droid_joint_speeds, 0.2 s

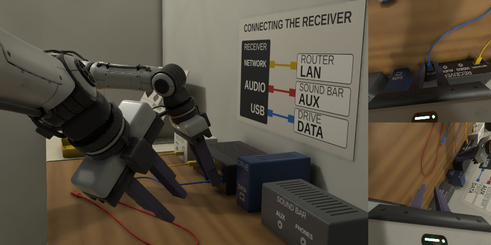R joints 104 69 -118 135 -132 41 -38, 469 -171 113, 59 38 -71, 60 38 70, 30. L joints 76 22 -82 69 58 -73 50, 665 135 38, 41 1 -91, 0 100 1, 30. Torso joints 308. Camera 302 -718 338, 32 93 -18, 95 -32 0

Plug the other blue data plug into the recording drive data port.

[0.00, 0.00, 0.00, 0.00, 0.00, 0.00, 0.00, 0.77, 0.07, 0.08, 0.04, 0.22, 0.02, -0.15, 0.08, 0.77, 0.000]
